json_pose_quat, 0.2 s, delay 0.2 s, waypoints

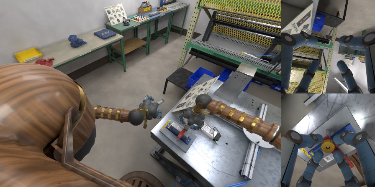R 610 -12 131, 0 0 -100, -100 3 0, 40, tips 0 -30 179, 30 0 179, 0 30 179, -30 0 179. L 562 239 228, 82 0 -58, -49 52 -70, 72, tips 0 46 179, 46 0 179, 0 -45 178, -45 0 179. Base. Camera 100 47 923, 53 38 -76, 57 -82 0
{"right": {"position": [0.610, -0.012, 0.131], "rotation": [0.000, 0.695, -0.719, 0.002], "gripper": 0.040, "thumb": [0.000, -0.030, 0.179], "index": [0.030, 0.000, 0.179], "middle": [0.000, 0.030, 0.179], "ring": [-0.030, 0.000, 0.179]}, "left": {"position": [0.562, 0.239, 0.228], "rotation": [0.401, -0.435, 0.774, -0.225], "gripper": 0.072, "thumb": [0.000, 0.046, 0.179], "index": [0.046, 0.000, 0.179], "middle": [0.000, -0.045, 0.178], "ring": [-0.045, 0.000, 0.179]}, "base": [0.000, 0.000, 0.000]}

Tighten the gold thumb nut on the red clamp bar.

{"right": {"position": [0.610, -0.013, 0.130], "rotation": [0.002, 0.881, -0.473, -0.001], "gripper": 0.027, "thumb": [0.000, -0.021, 0.179], "index": [0.021, 0.000, 0.179], "middle": [0.000, 0.023, 0.179], "ring": [-0.022, 0.000, 0.179]}, "left": {"rotation": [0.398, -0.433, 0.776, -0.226], "thumb": [0.000, 0.047, 0.179], "index": [0.046, 0.001, 0.179], "middle": [-0.001, -0.046, 0.178], "ring": [-0.046, -0.001, 0.178]}}
